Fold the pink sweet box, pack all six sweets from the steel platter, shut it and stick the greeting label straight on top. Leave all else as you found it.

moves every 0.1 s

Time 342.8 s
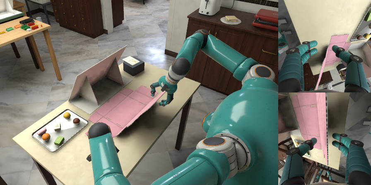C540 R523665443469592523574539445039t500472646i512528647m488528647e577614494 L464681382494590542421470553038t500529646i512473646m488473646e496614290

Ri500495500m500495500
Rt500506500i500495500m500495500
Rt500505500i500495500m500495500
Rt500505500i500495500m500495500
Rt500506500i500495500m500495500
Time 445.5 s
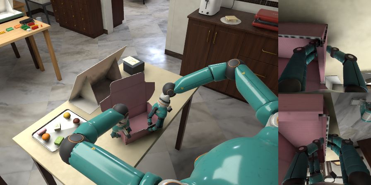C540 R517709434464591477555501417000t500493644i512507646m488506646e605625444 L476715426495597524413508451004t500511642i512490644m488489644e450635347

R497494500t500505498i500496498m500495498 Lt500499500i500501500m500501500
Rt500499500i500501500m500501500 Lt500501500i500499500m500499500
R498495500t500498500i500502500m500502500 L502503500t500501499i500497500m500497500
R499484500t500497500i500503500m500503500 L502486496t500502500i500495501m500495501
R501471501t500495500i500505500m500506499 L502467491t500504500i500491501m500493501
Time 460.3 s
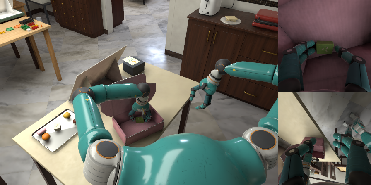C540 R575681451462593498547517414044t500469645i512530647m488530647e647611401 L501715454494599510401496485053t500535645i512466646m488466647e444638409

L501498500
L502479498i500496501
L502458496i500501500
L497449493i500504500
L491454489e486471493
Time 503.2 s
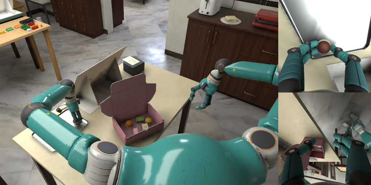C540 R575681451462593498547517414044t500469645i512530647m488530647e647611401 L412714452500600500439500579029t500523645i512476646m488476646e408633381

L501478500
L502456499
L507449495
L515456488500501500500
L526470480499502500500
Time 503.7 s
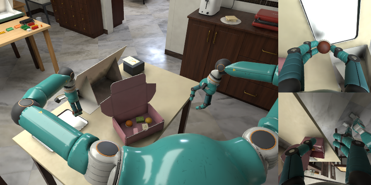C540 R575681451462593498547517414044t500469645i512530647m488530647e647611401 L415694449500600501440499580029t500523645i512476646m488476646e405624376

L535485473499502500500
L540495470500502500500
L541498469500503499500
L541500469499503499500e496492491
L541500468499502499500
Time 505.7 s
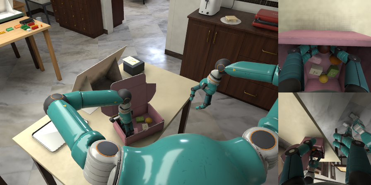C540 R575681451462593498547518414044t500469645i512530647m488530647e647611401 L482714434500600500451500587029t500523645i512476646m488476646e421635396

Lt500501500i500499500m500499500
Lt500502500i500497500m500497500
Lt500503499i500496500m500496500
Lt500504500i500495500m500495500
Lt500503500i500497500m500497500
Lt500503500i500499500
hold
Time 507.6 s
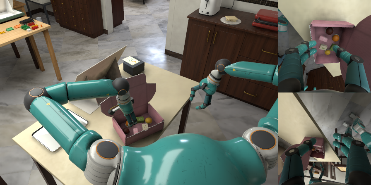C540 R575681451462593498547517414044t500469645i512530647m488530647e647611401 L488683424512597520450489586043t500530645i512470647m488470646e412620385

L513486477512500491500
L508491486507500494500
hold
hold
hold
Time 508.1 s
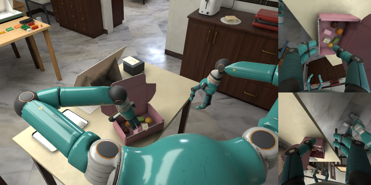C540 R575681451462593498547517414044t500469645i512530647m488530647e647611401 L492679418521593531448483584043t500531645i512470647m488470646e408618379

B500499501
B497496507
B493490518
B488483531
B483477542
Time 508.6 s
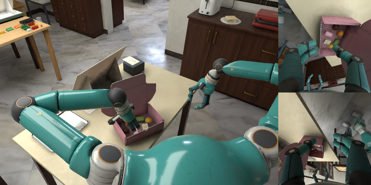C540 R572681451463593496552517416044t500469645i512530647m488530647e647611404 L491679414519593532444484581043t500531645i512470647m488470646e410618370

B480471551
B478467557
L501500500 B477466561
B478466561
B479467559
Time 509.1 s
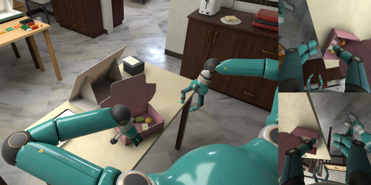C540 R564681447464593489567517428044t500469645i512530647m488530647e646611417 L491679395513593535430484569043t500531645i512470647m488470646e421618333

B480470553
B483475545
B486481535
B491487524
B496494511
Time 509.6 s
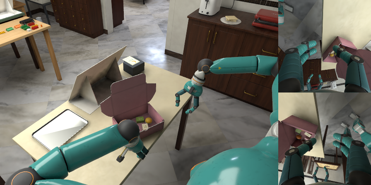C540 R557681442466593483579518441044t500469645i512530647m488530647e643611427 L495679378506593537418483555043t500531645i512470647m488470646e435618308

hold
hold
hold
hold
hold
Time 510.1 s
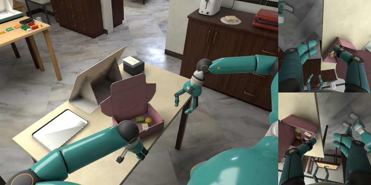C540 R556681443467593483579517441044t500469645i512530647m488530647e643611427 L494679378506593537418484555043t500531645i512470647m488470646e435618307

hold
hold
R481505495496505501500t500501500i500499500m500499500 L495487518504504501500
R463510490491511502500t500507499i500495499m500495499 L491473536507508502500
R456512488490513503500t500502500i500498500m500498500 L489468542508509502500
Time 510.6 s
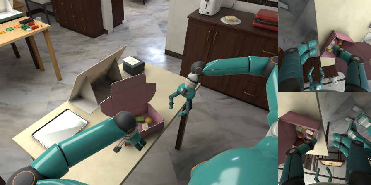C540 R546683440463590479572513432039t500472645i512528646m488528646e637613429 L492671388507590542423478560043t500531645i512470647m488470646e435617309

R457511488490513503500t500510498i500492499m500492499 L489469542508509503500
R458511487490513503500t500500501i500498501m500499501 L489468542509510503500
R457511488490513503500t500505499i500496499m500496499e469508506 L489468542509510502500e505494513
R457511488490513503500t500496501i500501500m500502500 L489469542509509502500e505493514
R460510489491512503500i500501500m500501500 L488470542509509503500
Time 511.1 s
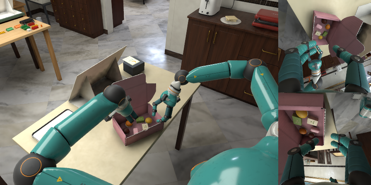C540 R524689434453584473555503416031t500476645i512524646m488524646e620619433 L486655409512584553434466568043t500531645i512470647m488470646e438614317

R476507493494508502500 L488475544509510503500
R492501497 L488480547510511503500
L488487550510511503500
L487492551511511503500
L486496551511511503500
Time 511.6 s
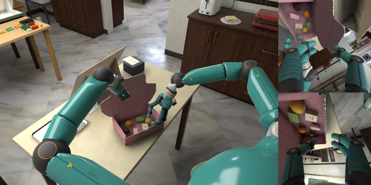C540 R518690432450582472549500413036t500473645i512525646m488526646e616621434 L480645435520575564451451573043t500531645i512470647m488470646e442618330

L487497548510510503500
L492499530507506502500
hold
hold
L500500499
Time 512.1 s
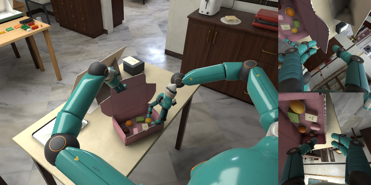C540 R518690432450582472549500413036t500473645i512525646m488526646e616621434 L476644449525569568460443572043t500531645i512470647m488470646e446622338

R500503501 L501503502
R500518502 L504512513
R500532502 L508522523
R500534502 L509523523500500501500
R500527502 L506516517
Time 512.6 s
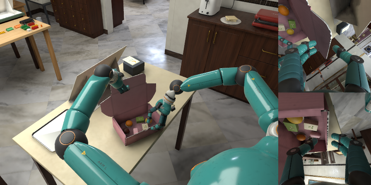C540 R518703433450582472549500413036t500473645i512525646m488526646e614627434 L479652457524569568460443572043t500531645i512470647m488470646e450626345

R500515501 L502508508
hold
L500500500
hold
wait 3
R500499501
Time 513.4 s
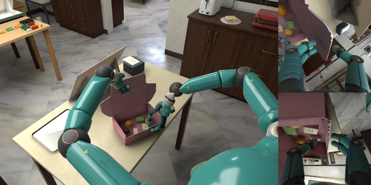C540 R518705433450582472549500413036t500473645i512525646m488526646e614629435 L480654459524569569460442571043t500531645i512470647m488470646e452627346

hold
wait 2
Rt500504500i500496500m500496500 Lt500495500i500505500m500505500
hold
Rt500504500i500496500m500496500 Lt500495500i500505500
Rt500504500i500496500m500496500 Lt500495500i500505500m500505500
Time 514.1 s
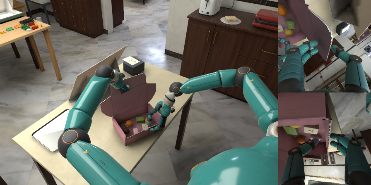C540 R518705434450582472549500413029t500476645i512522646m488523646e614629435 L480654459524569569460442571035t500527645i512474647m488474646e452627346

Rt500504500i500496500m500496500 Lt500495500i500505500m500505500
Rt500504500i500496500m500496500 Lt500495500i500505500
Rt500504500i500496500m500496500 Lt500495500i500505500m500505500
Rt500504500i500496500m500496500 Lt500495500i500505500m500505500
Rt500504500i500496500m500496500 Lt500495500i500505500
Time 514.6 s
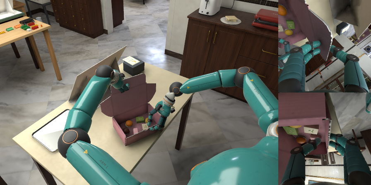C540 R518705434450582472549500413018t500482645i512517646m488518646e614629435 L480653459524569569460442571020t500519645i512482647m488481646e452627346

Rt500504500i500496500m500501500 Lt500495500i500505500m500505500
Rt500504500i500495500 Lt500495500i500505500m500505500
Rt500504500i500501500 Lt500495500i500505500
Rt500504500i500501500 Lt500501500i500500499m500505500
Rt500504500 Li500500499m500505500
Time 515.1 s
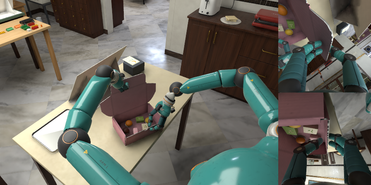C540 R518705434450582472549500413012t500488645i512515647m488518647e614629435 L480653458524569569460442571011t500514646i512484647m488487646e452627346

Rt500504500 Lt500501499m500505500
Rt500504500 Lm500505500
Rt500504500 Lm500505500
Rt500503499i500496499m500496499 Lt500494498i500504498m500503498
Rt500512493i500487495m500488496 Lt500482492i500514495m500512494
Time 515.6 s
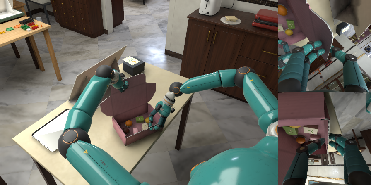C540 R518705434450582472549500413006t500494645i512515647m488518646e614629435 L480654459524569569460442571008t500515645i512484646m488494646e452627346

Rt500522486i500479491m500480492 Lt500472485i500523490m500519489
Rt500526482i500476488m500477490 Lt500472483i500525488m500521487
Lt500473484i500525488m500523487
L500499501
hold
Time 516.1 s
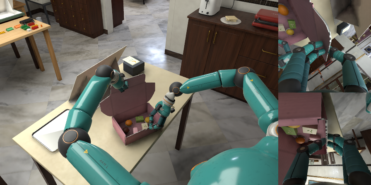C540 R518705434450582472549500413000t500497643i512510645m488512645e613629435 L480654459524569568460443572001t500509643i512488646m488495645e452627347

Lm500523486
hold
hold
R500502499 L501500496508499504500
R500503500 L504501492514499507500e484500479
L505503490517500509500
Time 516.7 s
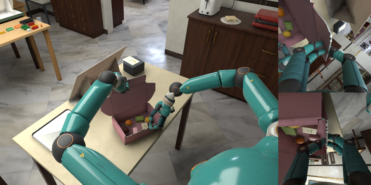C540 R517705434450582472549500413000t500497643i512510645m488512645e613630435 L481654457519562576464432564001t500510644i512488646m488495645e449627343

L505504491517500509500
L505507490517500509500
L506508489517501509500
L506511489516501509500
L506513490515500508500
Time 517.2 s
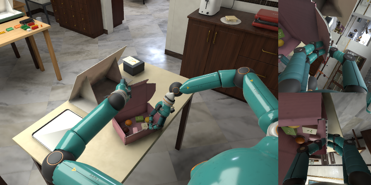C540 R517705434450582472549500413000t500497643i512510645m488512645e613630435 L484657451512539591478411540000t500509643i512490645m488496645e442635333

L506517490514500507500
L506520491513500507500i500519490
L505521494511500506500e508557489
L505521496510500505500e522580488
L503522499509499504500t500475485i500515492m500523487e538593488
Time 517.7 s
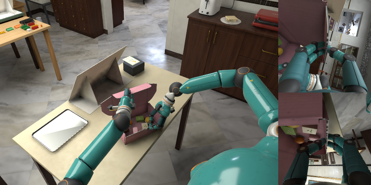C540 R518705434450582472549500413000t500497643i512510645m488512645e613630435 L487664447509518598489402519000t500509643i512495644m488495645e445663326

L498524501508498504500e548586488
L496525503507498504500i500513493m500525485e549567490
L495525506507499504500t500478487i500511494m500524486e543548493
L495520505504499502500t500489495i500504498m500512494e528529495
Lt500501500i500499500m500501499e513513498
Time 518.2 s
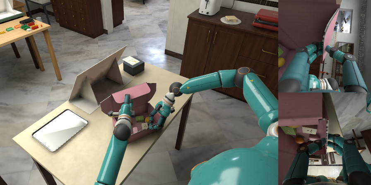C540 R518705434450582472549500413000t500497643i512510645m488512645e613630435 L486672449508506600496400506000t500510643i512496644m488493647e466693322

L498509501499499499500t500502500i500497500m500500499
Lt500502500i500496500m500499499
Lt500501499i500495500m500497499
Lt500508500i500488502m500486500
Lt500520501i500479503m500478501
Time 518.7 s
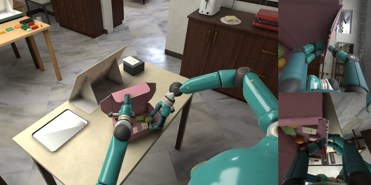C540 R518705434450582472549500413000t500497643i512510645m488512645e613630435 L486673449507506600496400506011t500518644i512490644m488489646e467695321

Lt500527500i500476503m500476501
Lt500524499i500481502
Lt500517498i500489500
Li500495500
Lt500502500
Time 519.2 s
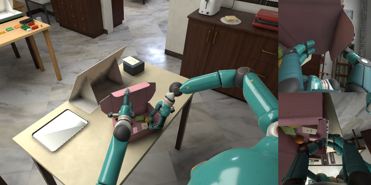C540 R518705434450582472549500413000t500497643i512510645m488512645e613630435 L486674449507507600496400507068t500550644i512466647m488465647e467695321

Lt500497501m500499500
Lt500494501
Lt500492501
Lt500491501
Lt500490501
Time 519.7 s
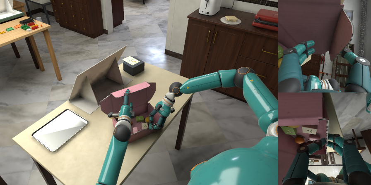C540 R518705434450582472549500413000t500497643i512510645m488512645e613630435 L486674449507507600496400507063t500545645i512465647m488465647e467695321

Lt500491501
Lt500492500
Lt500493500
Lt500494500
Lt500494500
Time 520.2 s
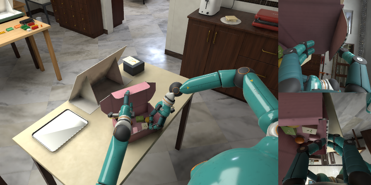C540 R518705434450582472549500413000t500497643i512510645m488512645e613630435 L486674449507507600496400507056t500538646i512465647m488465647e467695321

L500497499
Rt500522485i500480490m500482491 L501492496
R500501499t500510495i500491497m500492497 L501493481t500497499e507510487
R500500499t500499500i500501500m500501500 L500499461t500499499e515523469
R500499499t500498500i500502500m500502500 L495503451498500497500e508520459
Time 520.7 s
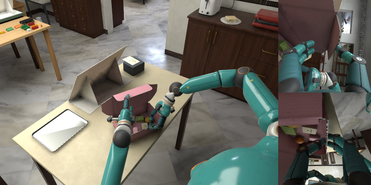C540 R518705434450582472549500413000t500496643i512511646m488512645e613629435 L486672440507508599496400508054t500536645i512465647m488465647e470699315

Rt500497500i500503500m500503500 L489502452495500493500m500501500
R503484503t500497500i500503500m500504500 L485501464493500489500
R507464508499501502500t500493500i500502500m500502500 L482501478491501486500i500501500
R516460518498503504500t500485501i500510500m500510501 L481500486490501485500t500500501
R527470527497504506500t500487502i500506501m500506501 L480500488489501485500t500499501m500501500
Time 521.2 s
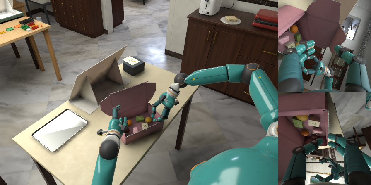C540 R523691439446579472546500411017t500484644i512518646m488519646e620624434 L477673421511521597472407524053t500536645i512466647m488465647e463698300

R534479534497505508500t500487502i500510501m500510501 L480501488489501485500
R536483537496506509500t500495501i500503501m500504501 L479500488489500485500t500499500i500501500m500501500
R536485537496506509500t500492500i500507500m500508500e534505493 L479501487489500485500
R535487538496506509500t500497500i500502500m500501500e526505494 L479501487489501486500t500499500i500501500m500501500
R524489543496506509500t500494500i500505500m500503500e512509497 L479501489490501486500i500501500m500501500
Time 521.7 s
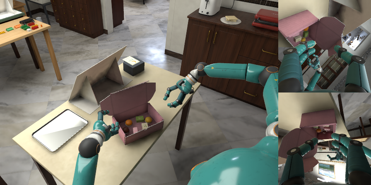C540 R540683457432568474537501407036t500474645i512526647m488528646e639626431 L467674415519535591451423540051t500534646i512466647m488466647e454690296

R509492548496506509500t500497500i500502500m500501500e494514502 L479501492490500485500t500499500i500501500m500502500
R494496549496506509500t500496500i500504500m500502500 L480503499489500485500i500501500m500501500
R484498549496505508500t500498500i500502500 L480503508489501485500t500499500i500501500m500501500
R483500540498504506500t500498500i500502500m500502500 L484502512491501488500i500501500m500501500
R487501527499504504500 L489503511494500492500
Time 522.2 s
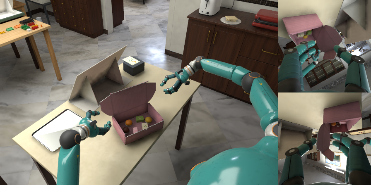C540 R537679483419554477527500404043t500469645i512529647m488529646e625636434 L456675416532546583433449554048t500533646i512468647m488468647e449683301

R490499520499503503500i500501500 L493502510496500494500
R491499518499502503500 L494502509496500495500
R491501519499502502500 L493502510496500495500
R493501515499502502500 L491503513495500493500i500501500
L486504519492500489500
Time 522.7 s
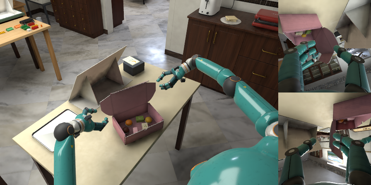C540 R533679492416550479524500403044t500469645i512530647m488530646e605641434 L452676422538548579427463558048t500533646i512468647m488468647e448680309

L482504524490500486500t500499500m500501500
L482504526489500485500i500501500
L482505525490501486500t500497500i500502500m500502500
L483505523491500487500t500499500i500501500m500501500
L485504521491500489500
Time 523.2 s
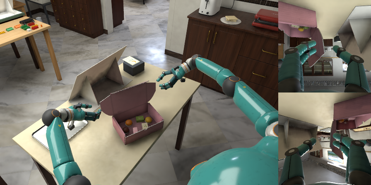C540 R533679492416550479524500403044t500469645i512530647m488530646e605641433 L443678435553549569423495563045t500531646i512469647m488469647e449667330

L491502512494500494500
L497501504
hold
L499501499500499500500
hold
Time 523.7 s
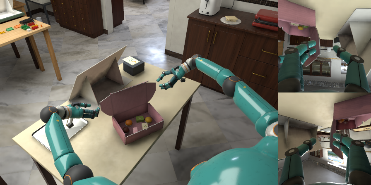C540 R533679492416550479524500403044t500469645i512530647m488530646e605641433 L442679437555550567422500563045t500531646i512469647m488469647e451662337

R499501500 L501500501
R493500496500502500500 L507500504500498500500
R487499490500504500500 L514500507500497500500
R487499487500505500500 L518500508500496500500
R486499487500505500500 L519499508500496500500
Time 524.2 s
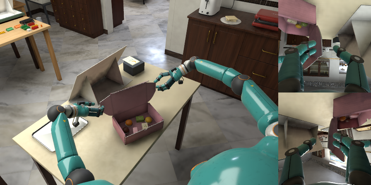C540 R529679489415550483519500402044t500469645i512530647m488530646e614640434 L447679440552550569420500560045t500531646i512469647m488469647e451665335

R485499487500506500500 L519500509500496500500
R483499486500506500500 L520500510500496500500
R485500487500505500500 L519500509500496500500
R492500493 L511500505
R498500498
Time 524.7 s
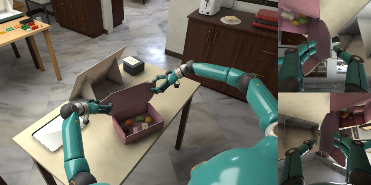C540 R521679483414550491510500401044t500469645i512530647m488530646e621637434 L456679444547550573416500554045t500531646i512469647m488469647e453670334

hold
hold
Rt500505500i500495500m500496500 Lt500494500i500505500m500505500
hold
Ri500495500m500496500 Li500505500m500505500
Rt500504500i500495500m500496500 Lt500494500i500505500m500505500
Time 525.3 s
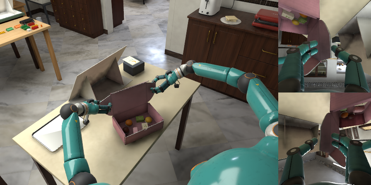C540 R521679483414550491510500401035t500473645i512525647m488526646e621637434 L456679444547550573416500554034t500526646i512474647m488474647e453670334

Rt500504500i500495500m500496500 Lt500494500i500505500m500505500
Rt500504500i500495500m500496500 Lt500494500i500505500m500505500
Rt500504500i500495500m500496500 Lt500494500i500505500m500505500
Rt500504500i500495500m500496500 Lt500494500i500505500m500505500
Rt500504500i500495500m500496500 Lt500494500i500505500m500505500
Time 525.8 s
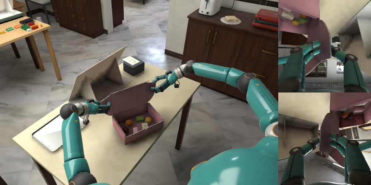C540 R521679483414550491510500401023t500479645i512518647m488521646e621637434 L456679444547550573416500554018t500516646i512481647m488481647e453670334

Rt500504500i500495500m500496500 Lt500494500i500505500m500505500
Rt500504500i500495500m500496500 Lt500494500i500505500m500506500
Rt500504500i500495500m500496500 Lt500494500i500506500m500506500
Rt500504500i500495500m500496500 Lt500494500i500506500m500506500
Rt500504500i500495500m500496500 Lt500499500i500506500m500506500
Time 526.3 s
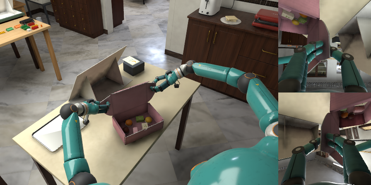C540 R521679483414550491510500401011t500485645i512511647m488515646e621637434 L456679444547550573416500554004t500509646i512489647m488488647e453670334

Rt500504500i500495500m500496500 Li500506499m500501499
Rt500504500i500494499m500496500 Li500506500
Rt500504500i500499499m500496500 Lt500487494i500507497m500509496
Rt500504500m500496500 Lt500475487i500515492m500519492
Rt500499500m500495500 Lt500466478i500523486m500526487
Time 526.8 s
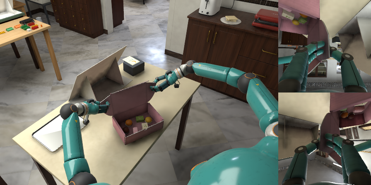C540 R521679483414550491510500401003t500490646i512509647m488511647e621637434 L456679444547550572416500554000t500507645i512493646m488491646e453670334

Rt500509496i500491497m500493497 Li500524486
Rt500521488i500482492m500484492
Rt500531480i500475487m500477487 Lt500470479
hold
Ri500476487m500478488
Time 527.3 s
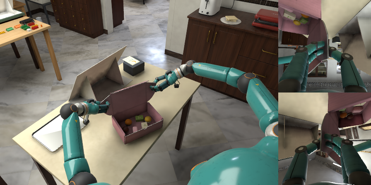C540 R521679483414550490511499401000t500492644i512506646m488508646e621637434 L456679444547550572416500555000t500507645i512493646m488491646e453670335

hold
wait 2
Le493493494
Le486485490
Le485481490
Le486480491
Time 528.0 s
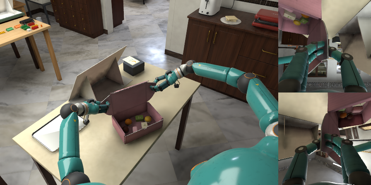C540 R521679483414550491511499401000t500492644i512506646m488508646e621637434 L456678445547550572416500555000t500506645i512493646m488491646e449664332

Le487479492
Le488479493
L499501499e490478494
Le491478496
Le492478497
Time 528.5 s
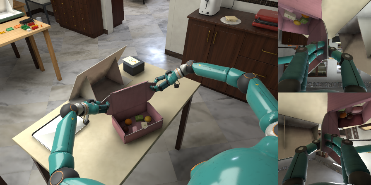C540 R521679483414550490511500401000t500492644i512506646m488508646e621637434 L456678445547550573416500554000t500506645i512493646m488491646e443653329

Le494478498
Le495478499
Le496479500
Le497480501
Lt500471480m500525486e499480502
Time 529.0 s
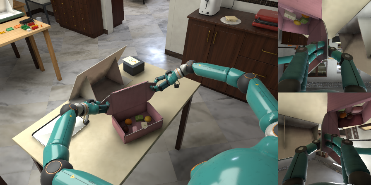C540 R521679483414550490511499401000t500492644i512506646m488508646e621637434 L456678445547550573416500555000t500506645i512493646m488491646e441642329

Le499480502
L499502499e500481503
Le501482503
Le502481504
Le502483505
